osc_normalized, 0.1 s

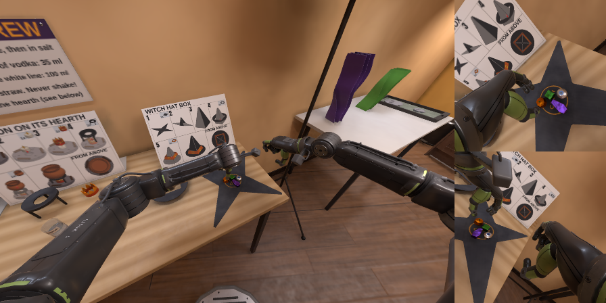R 564 -213 133, 23 19 -96, 77 57 29, 29, tips 16 16 107, 16 78 107, 6 43 74, -10 40 66, -21 39 60. L 549 -19 63, 0 -1 -100, -97 -25 0, 42, tips 15 -19 124, 24 -76 126, 6 -75 125, -9 -40 66, -21 -39 59. Base. Head -3 41. Camera 108 -6 577, 75 -4 -66, -5 -100 0

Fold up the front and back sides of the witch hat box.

[0.000, 0.000, 0.000, 0.000, 0.000, 0.000, 0.40, 0.000, 0.000, 0.000, 0.000, 0.000, 0.000, 0.000, 0.000, 0.000, 0.000, 0.000, 0.000, 0.000, 0.000, 0.000, -0.002, 0.000, 0.009, 0.000, 0.000, 0.000, 0.13, 0.000, 0.000, 0.000, 0.000, 0.000, 0.000, 0.000, 0.000, 0.000, 0.000, 0.000, 0.000, 0.000, 0.000, 0.000, 0.000, 0.000, 0.000, 0.000, 0.000]
